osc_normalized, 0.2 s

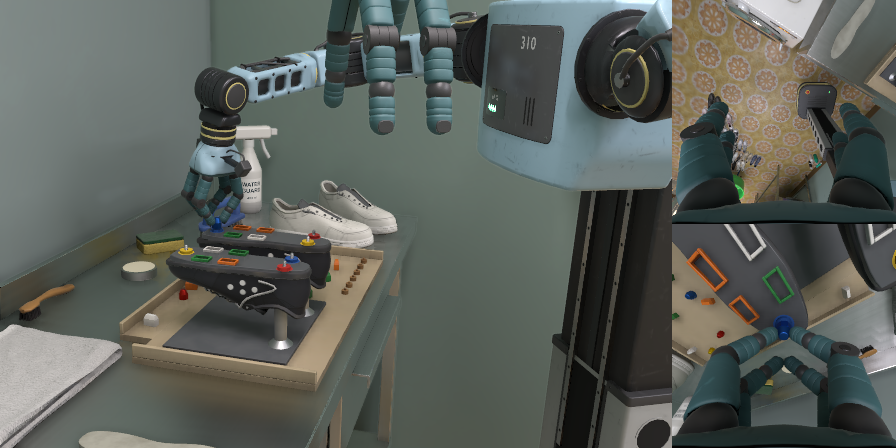R 511 -326 1081, 9 -14 -99, 86 51 0, 10, tips 18 -13 131, 19 13 130, -19 8 129, -19 -8 129. L 430 388 1361, 0 0 -100, 0 -100 0, 112, tips 19 66 131, 19 -66 131, -19 -66 131, -19 66 131. Base. Camera 574 853 1413, -23 -93 -28, -97 23 3

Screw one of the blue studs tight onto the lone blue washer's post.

[-0.042, 0.000, 0.005, 0.009, 0.002, -0.643, 1.00, 0.000, 0.000, 0.000, 0.000, 0.000, 0.000, 0.000, 0.000, 0.000, 0.000, 0.000, 0.000, 0.000, 0.000, 0.000, 0.000, 0.000, 0.000, -1.00, 0.000, 0.000, 0.000, 0.000, 0.000, 0.000, 0.000, 0.000, 0.000, 0.000, 0.000, 0.000, 0.000, 0.000, 0.000]
